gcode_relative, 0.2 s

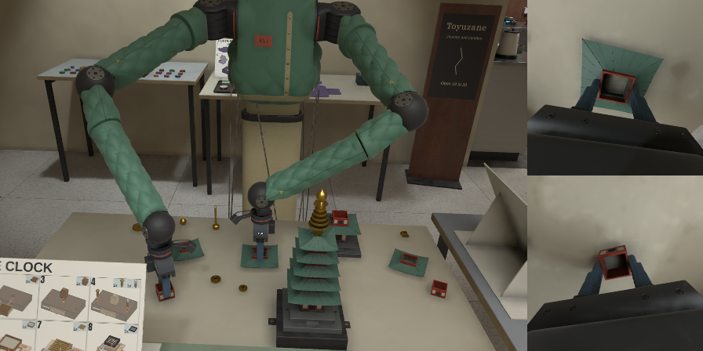R 822 -302 29, 0 0 -100, 89 45 0, 45. L 626 -29 28, 0 0 -100, -100 -2 0, 53. Base. Camera 1816 -12 889, -90 -1 -44, -2 100 3

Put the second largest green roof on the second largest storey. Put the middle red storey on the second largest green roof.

T1 G91 G1 X0.0 Y0.0 Z0.0 A0.0 B0.0 C0.0 S34.9
T2 G91 G1 X0.3 Y0.1 Z12.3 A0.0 B0.0 C0.0 S41.4
